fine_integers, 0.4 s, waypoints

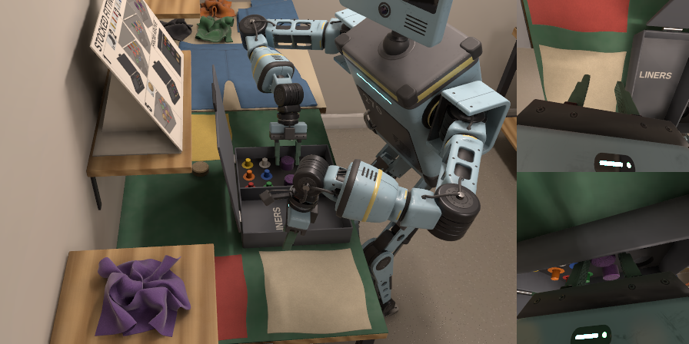R 386 -79 37, 18 42 -89, -93 38 -1, 51. L 582 272 141, 16 -8 -98, -51 -86 -1, 46. Base. Camera 1052 994 1126, -35 -66 -67, -90 44 3
38567,-7936,3701,-15192,22586,3592,5068,58230,27217,14076,29847,-8119,2703,4582,0,0,0

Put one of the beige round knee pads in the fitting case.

38607,-8149,7522,-15192,22590,3590,5068,58240,27210,14077,29848,-8120,2705,4542,0,-1,2
